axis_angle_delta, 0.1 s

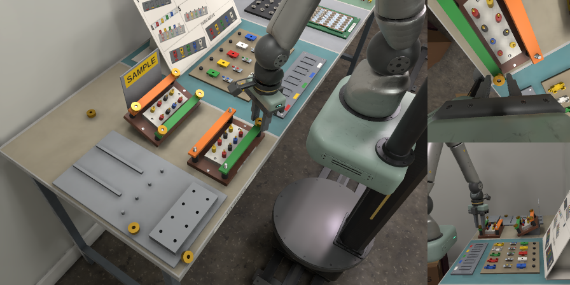R 260 224 69, 1 0 -100, 89 -46 1, 34. Base. Camera 18 841 755, 34 -54 -77, -84 -55 2

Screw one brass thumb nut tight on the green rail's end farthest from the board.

position: 0.1 0.0 0.0; rotation: -0.01 0.01 1.00 29.3
base: 0.0 0.0 0.0
